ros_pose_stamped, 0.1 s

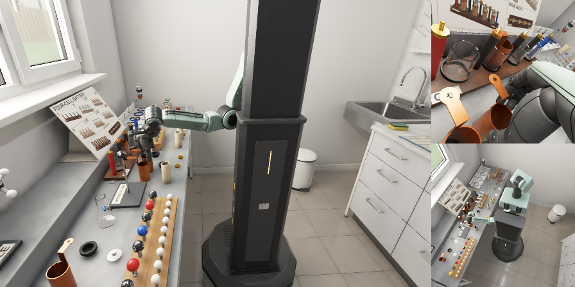R 22 545 89, -1 0 -100, 88 48 -1, 45, tips 19 25 149, 31 87 150, 8 90 150, -13 49 79. Base. Camera -970 289 627, 90 -7 -44, -8 -100 1
pose: {position: {x: 0.0224, y: 0.5451, z: 0.0891}, orientation: {x: -0.509, y: -0.861, z: 0.004, w: 0.002}}
gripper: {position: 0.0445}
thumb: {thumb_x: 0.0195, thumb_y: 0.0252, thumb_z: 0.1489}
index: {index_x: 0.0308, index_y: 0.0874, index_z: 0.1498}
middle: {middle_x: 0.0078, middle_y: 0.0903, middle_z: 0.1497}
ring: {ring_x: -0.0134, ring_y: 0.0486, ring_z: 0.0793}
base: {forward: 0.0000, left: 0.0000, turn_left: 0.000}

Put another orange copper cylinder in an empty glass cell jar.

pose: {position: {x: 0.0224, y: 0.5451, z: 0.0892}, orientation: {x: -0.509, y: -0.861, z: 0.004, w: 0.002}}
gripper: {position: 0.0268}
thumb: {thumb_x: 0.0210, thumb_y: 0.0402, thumb_z: 0.1454}
index: {index_x: 0.0298, index_y: 0.0815, index_z: 0.1488}
middle: {middle_x: 0.0078, middle_y: 0.0810, middle_z: 0.1477}
ring: {ring_x: -0.0134, ring_y: 0.0486, ring_z: 0.0763}
base: {forward: -0.0002, left: 0.0000, turn_left: 0.000}
